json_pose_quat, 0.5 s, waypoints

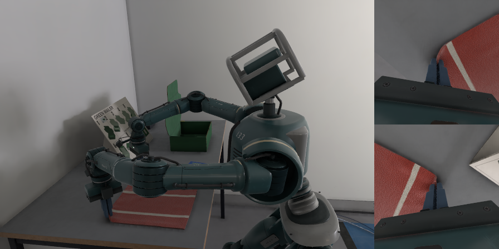R 570 -193 27, 1 1 -100, 69 -72 0, 4. L 571 154 27, -2 0 -100, -73 -69 1, 3. Base. Camera 124 941 600, 18 -94 -30, -98 -17 -5
{"right": {"position": [0.570, -0.193, 0.027], "rotation": [0.002, -0.928, -0.372, -0.006], "gripper": 0.004}, "left": {"position": [0.571, 0.154, 0.027], "rotation": [0.004, 0.918, -0.397, -0.007], "gripper": 0.003}, "base": [0.000, 0.000, 0.000]}

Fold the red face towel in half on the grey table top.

{"right": {"position": [0.586, -0.203, 0.023], "rotation": [0.005, -0.926, -0.378, -0.004], "gripper": 0.039}, "left": {"position": [0.587, 0.162, 0.021], "rotation": [-0.001, 0.920, -0.391, -0.004], "gripper": 0.040}, "base": [0.001, 0.000, 0.000]}
